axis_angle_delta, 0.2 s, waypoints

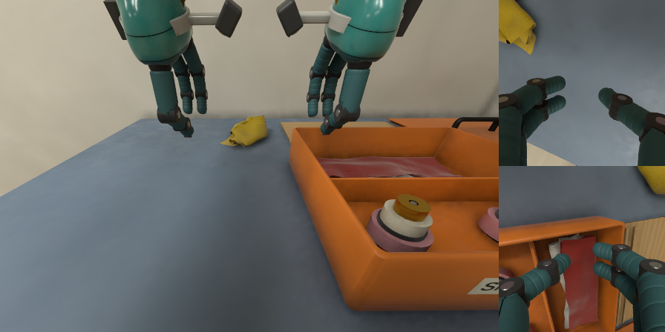R 471 -111 131, 38 -1 -92, 92 0 38, 23, tips 0 -21 145, 12 19 146, -12 19 146. L 476 88 130, 40 -2 -91, -91 3 -40, 34, tips 0 26 145, 12 -25 146, -12 -25 146. Base. Head 0 30. Camera 199 0 202, 87 0 -50, 0 -100 0

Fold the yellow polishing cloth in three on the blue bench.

right position: 0.0 0.0 -0.1; rotation: -0.05 -1.00 0.08 0.5; gripper: 2.3; thumb: 0.0 0.0 0.0; index: 0.0 0.1 0.0; middle: 0.0 0.1 0.0
left position: 1.8 0.3 -0.4; rotation: -0.09 -0.45 -0.89 6.6; gripper: 3.7; thumb: 0.0 0.1 0.0; index: 0.0 -0.1 0.0; middle: 0.0 -0.1 0.0
base: -0.1 0.0 0.0
